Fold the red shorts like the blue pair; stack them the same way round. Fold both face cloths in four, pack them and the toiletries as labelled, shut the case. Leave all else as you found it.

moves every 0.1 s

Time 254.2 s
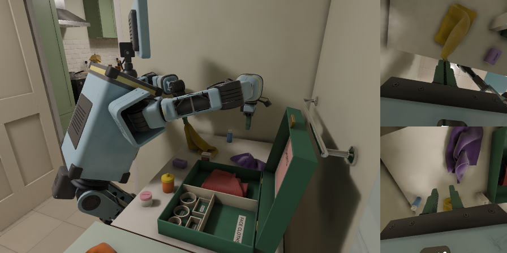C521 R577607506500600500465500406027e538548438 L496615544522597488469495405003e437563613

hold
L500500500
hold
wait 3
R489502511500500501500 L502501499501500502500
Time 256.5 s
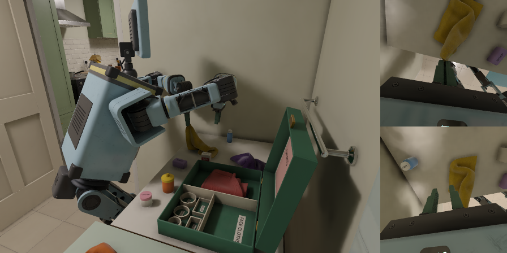C521 R541612539492600503465500406027e537547461 L499617541508600496469499405003e446561604

R521498486500487498500 L498519474502500505500
R525498482500485498500 L499523469503500505500
R523499483500485498500 L499523471503500504500
R519499485500485498500 L499527471501501503500
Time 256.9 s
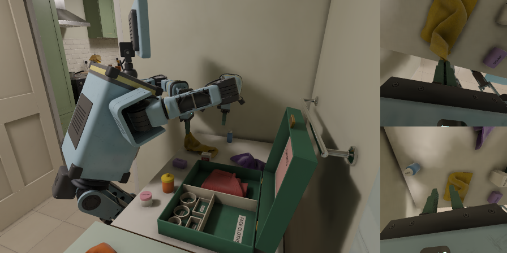C521 R550611533494600501486501401027e538548456 L499626529501600500469500405003e455565594

R517499485500485498500 L500529472500502501500
R515499485500485497500 L500526475500503500500
R513500485500485497500 L500520480500502499519
R510499487500484498500 L499511487
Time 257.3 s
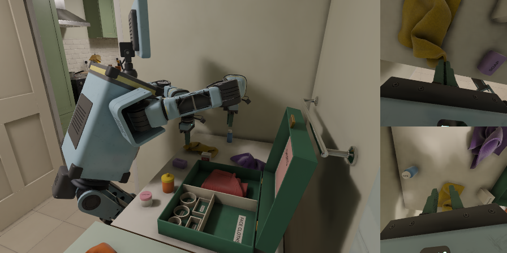C521 R557611526497600500509501400027e539549451 L498637518500600500466500406008e460572585

R507500488500485498500 L499502494500501500517
R503500488500485498500 L500488500500502500500
R501500489500485498500 L502476505500502500503
R498501490500484499500 L503472510500502500500
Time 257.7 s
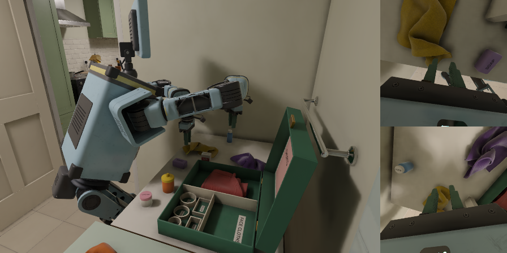C521 R559611521500600500532500405027e539550446 L499633518500600500464500407028e460569585

R496502490500484499500 L504474513500502500500
R495505490500483500500e500501489 L507484516500504500500
R494506490500483500500e500501489 L509495518500505500500
R492509490500483500500e500503488 L512502521500506500500
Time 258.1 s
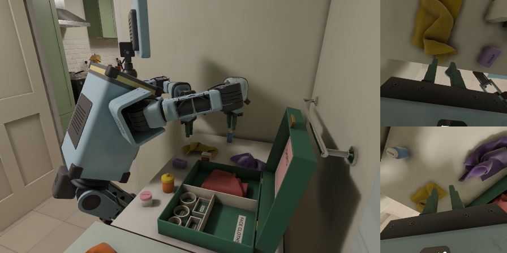C521 R557612517500600500555500417027e539550441 L501626525500600500459500409028e458566589

R491511489500483500500e500504487 L514504524500506500500
R489513490500483500500 L517507527500505500500
R488513490500483500500 L520509530500505500497
R486515490500483500500 L521514532500506500500
